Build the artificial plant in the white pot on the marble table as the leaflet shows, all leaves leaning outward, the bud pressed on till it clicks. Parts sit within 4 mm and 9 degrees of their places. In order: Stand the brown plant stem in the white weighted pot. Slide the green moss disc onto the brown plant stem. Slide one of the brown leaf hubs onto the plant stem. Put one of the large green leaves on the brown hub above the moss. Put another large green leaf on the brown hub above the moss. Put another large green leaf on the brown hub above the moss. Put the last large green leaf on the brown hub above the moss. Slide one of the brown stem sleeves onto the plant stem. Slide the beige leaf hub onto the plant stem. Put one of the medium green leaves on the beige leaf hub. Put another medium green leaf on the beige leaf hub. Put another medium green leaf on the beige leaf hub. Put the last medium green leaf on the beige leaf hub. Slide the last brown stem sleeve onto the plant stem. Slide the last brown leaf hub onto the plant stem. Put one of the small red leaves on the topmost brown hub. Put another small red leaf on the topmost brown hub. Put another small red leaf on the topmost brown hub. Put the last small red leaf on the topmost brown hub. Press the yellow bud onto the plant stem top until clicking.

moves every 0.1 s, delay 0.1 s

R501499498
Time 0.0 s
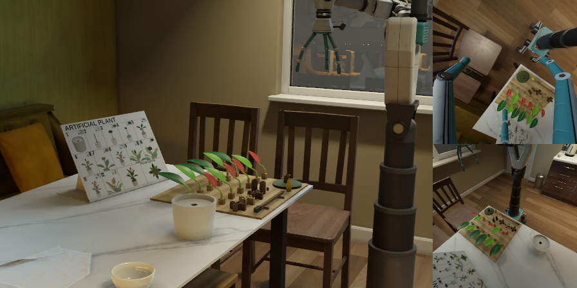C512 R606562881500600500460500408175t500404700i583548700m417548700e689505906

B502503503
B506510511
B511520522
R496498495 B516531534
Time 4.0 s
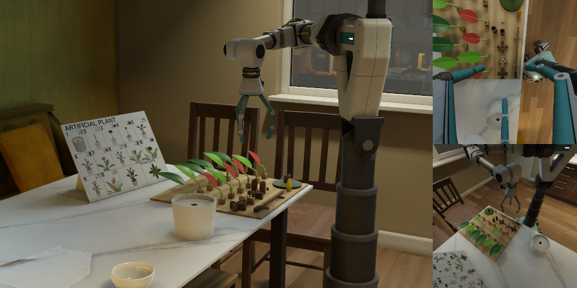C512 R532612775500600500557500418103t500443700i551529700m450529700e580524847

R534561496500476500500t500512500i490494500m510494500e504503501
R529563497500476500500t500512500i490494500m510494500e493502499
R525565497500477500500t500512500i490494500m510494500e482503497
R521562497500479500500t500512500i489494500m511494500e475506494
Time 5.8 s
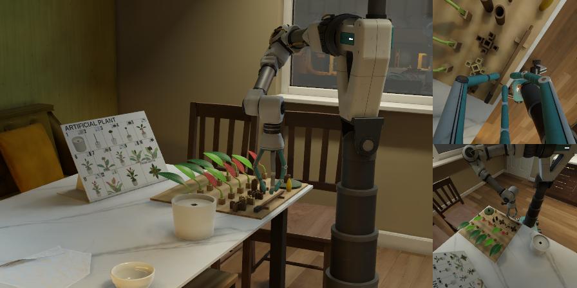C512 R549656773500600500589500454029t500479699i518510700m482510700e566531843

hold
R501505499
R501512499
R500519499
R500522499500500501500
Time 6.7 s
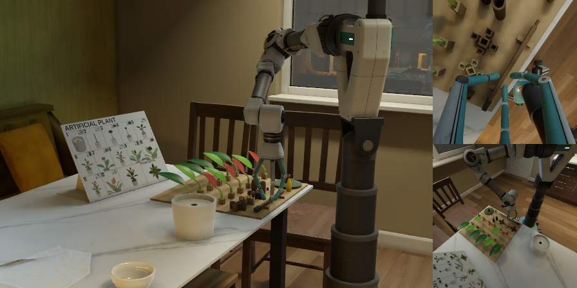C512 R549664773500600500589500454029t500479699i518510700m482510700e561535840

R501500499
Rt500503500i497498500m503498500
Rt500505500i495497500m505497500
Rt500505500
Rt500505500i495497500m505497500
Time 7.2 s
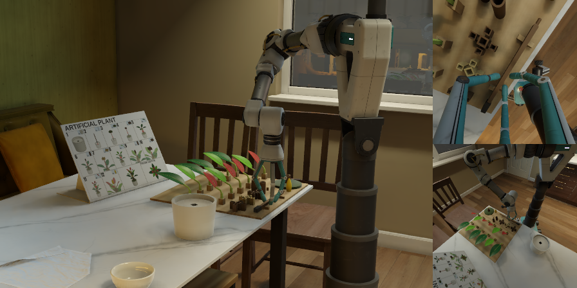C512 R549665773499600500589500454021t500483699i515508700m486508700e560535840

Rt500505500i495497500m505497500
Rt500505500i495497500m505497500
Rt500500499i495497500m501499500
Rt500499499i495496499
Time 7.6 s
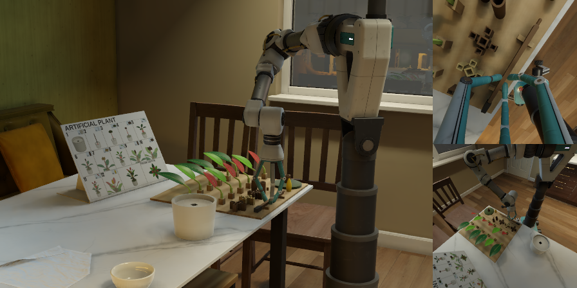C512 R549665773500600500589500454013t500486700i510506700m490506700e560535840

Ri494496499
Rt500507499i496497498m506496498
Rt500512497i493495496m512493495
Rt500515496i490492495m515491494
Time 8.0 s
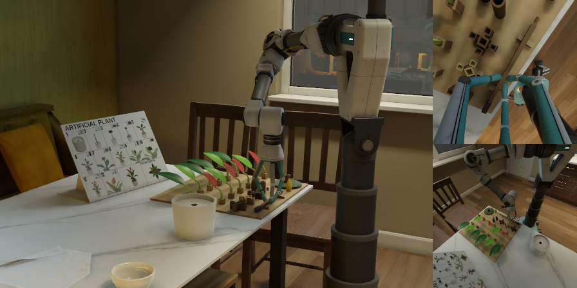C512 R549665773499600500589500454010t500485699i506504700m491505700e560535840

Rm510491495
R501496499i491490495m508491496
R501492499t500511496m507491496
R501487499i489491494m511492495
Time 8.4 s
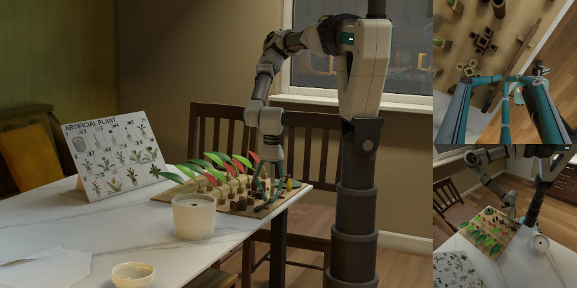C512 R549665773500600500589500454005t500487699i505505699m495505698e561535840

R501483499
R501481499
R501481499
R501487499
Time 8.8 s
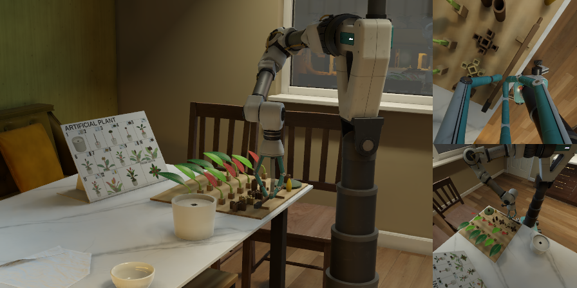C512 R549660773499600500589500454005t500487699i504505699m495505698e563533842

hold
R501497499
hold
hold
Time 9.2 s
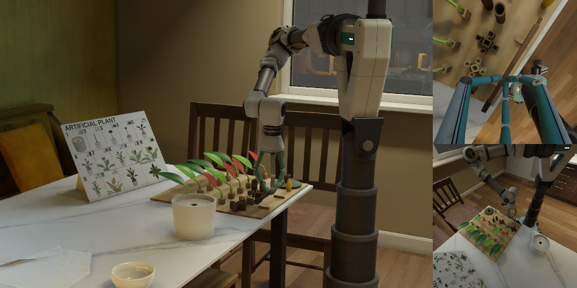C512 R549657773500600500589500454005t500487699i504505699m495505698e566532842

R496491498
R489483497
R477474494
R468469491500499500500
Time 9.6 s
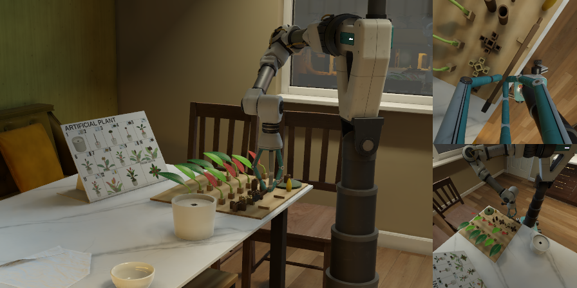C512 R545653773499600500589501454005t500487699i505505699m495505698e566531843

R459465488500498501500
R457465487499497501500
R469475490
R484486494
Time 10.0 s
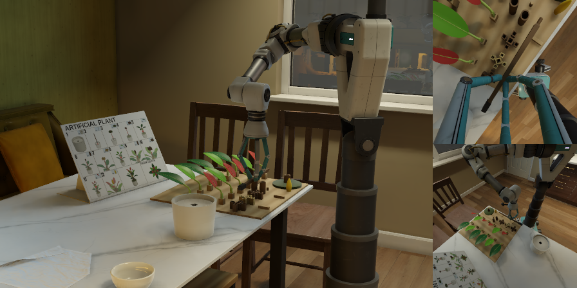C512 R532642769499600499590501456005t500487699i504505699m495505698e563529842

hold
hold
hold
hold
hold
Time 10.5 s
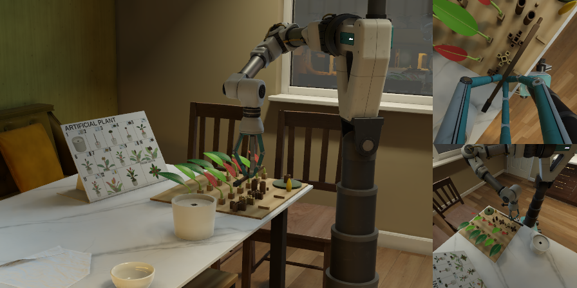C512 R530641768499600499590501456005t500487699i504505699m495505698e563529842

Re507503502
hold
Re512509503
hold
Re512509503
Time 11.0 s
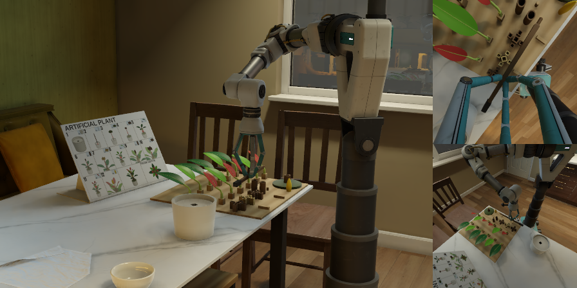C512 R530641768499600499590501456005t500487699i504505699m495505698e564531842

hold
Re509506502
hold
Re510507502
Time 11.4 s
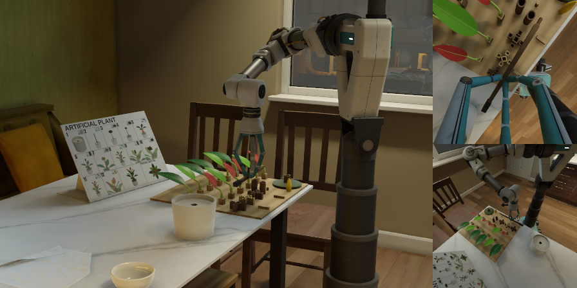C512 R530641768499600499590501456005t500487699i504505699m495505698e566533842

hold
Re510507502
hold
Re509505502
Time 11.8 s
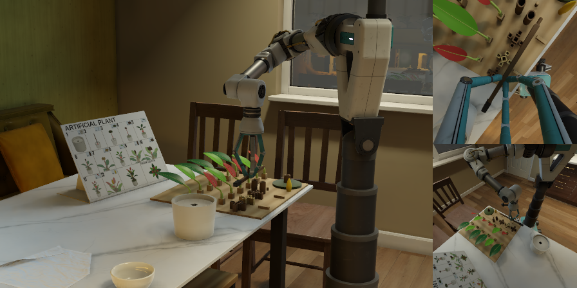C512 R530641769499600499590501456005t500487699i504505699m495505698e568536843

Re510506502
hold
Re510508501
hold
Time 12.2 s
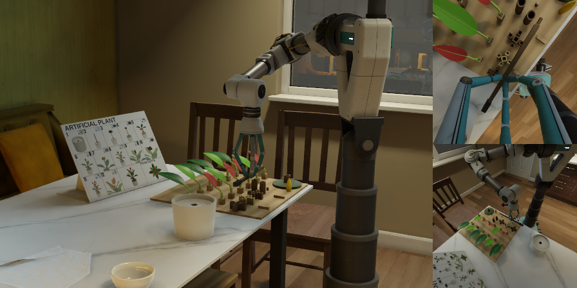C512 R531641769499600499590501456005t500487699i504505699m495505698e570538843

Re511509501
Re511508501
Re512510501
Re512511500
